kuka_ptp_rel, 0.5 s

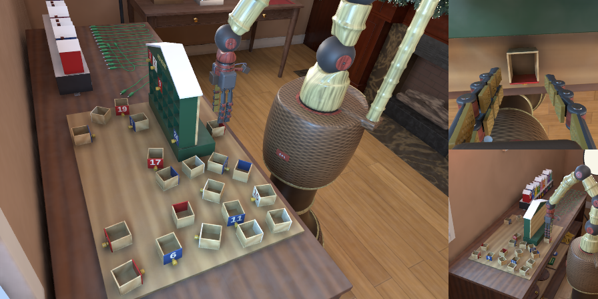R joints 33 -3 37 116 -1 31 -13, 358 -214 106, -1 0 -100, -34 -94 0, 59. Torso joints 262. Camera 1095 444 778, -58 -48 -65, -70 70 11

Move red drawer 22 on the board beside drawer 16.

PTP_REL {A1 0.14, A2 4.63, A3 2.82, A4 -2.55, A5 0.63, A6 -5.11, A7 -1.72}
